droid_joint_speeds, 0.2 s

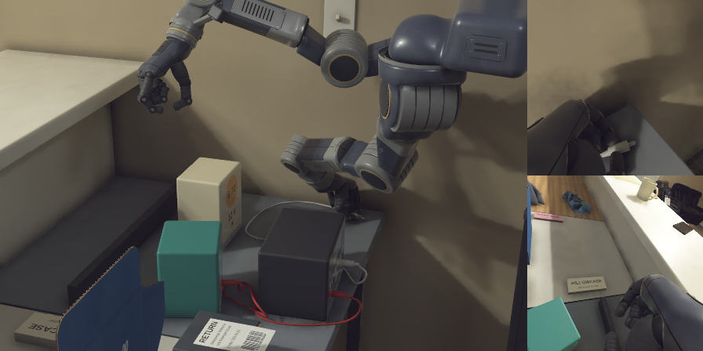R joints -25 85 -12 26 43 -84 -26, 576 188 341, -22 10 -97, 42 91 0, 10, tips 18 29 107, 18 65 108, 6 44 74, -10 40 66, -22 39 60. L joints -53 51 52 28 5 -70 -64, 381 -235 -4, -37 -3 -93, -8 100 0, 1, tips 18 -35 106, 19 -56 108, 7 -45 63, -10 -41 57, -21 -40 52. Torso joints 625. Base. Camera -329 1319 831, 48 -78 -39, -85 -53 0

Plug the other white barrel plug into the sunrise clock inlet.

[0.00, -0.01, 0.00, 0.02, 0.00, -0.01, 0.01, 0.89, 0.000, 0.000, 0.000, 0.000, 0.000, 0.000, 0.000, 0.000, 0.000, 0.000, 0.000, 0.000, 0.000, 0.000, 0.000, -0.26, -0.10, 0.03, 0.63, 0.03, -0.29, 0.24, 1.00, 0.001, -0.020, -0.010, 0.005, 0.016, -0.011, 0.000, 0.000, 0.000, 0.002, -0.008, -0.004, -0.002, -0.006, -0.003, 0.000, 0.000, 0.000, 0.00]
